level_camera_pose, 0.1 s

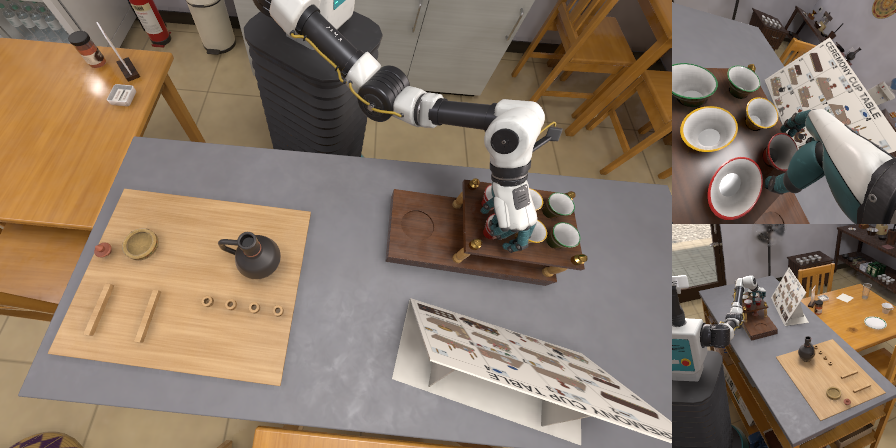R 372 612 269, 0 100 0, 42 0 -91, 74, tips 15 2 124, 24 91 126, 7 91 125, -10 42 64, -22 40 58. Base. Camera 791, 2 91 40, 100 -3 0
R593653317500600500542500409074t500500500i500500500m500500500r500500500l500500500 B500500500

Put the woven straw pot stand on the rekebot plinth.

R590648316500600500541500409075t501500500i500501500m500501500r500500501l500500501
